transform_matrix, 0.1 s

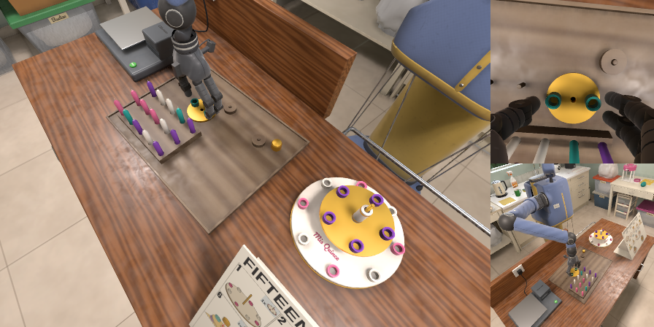R 739 -349 52, -1 1 -100, -24 97 1, 92, tips 0 -58 177, 15 56 178, -15 57 178. Camera 898 179 594, -26 -43 -86, -85 52 0
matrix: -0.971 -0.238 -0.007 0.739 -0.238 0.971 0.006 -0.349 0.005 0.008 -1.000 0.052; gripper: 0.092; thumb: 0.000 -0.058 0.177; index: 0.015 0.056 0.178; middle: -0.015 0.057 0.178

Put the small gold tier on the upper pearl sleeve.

matrix: -0.971 -0.238 -0.004 0.740 -0.238 0.971 0.007 -0.349 0.002 0.008 -1.000 0.038; gripper: 0.085; thumb: 0.000 -0.054 0.177; index: 0.015 0.052 0.178; middle: -0.015 0.053 0.178
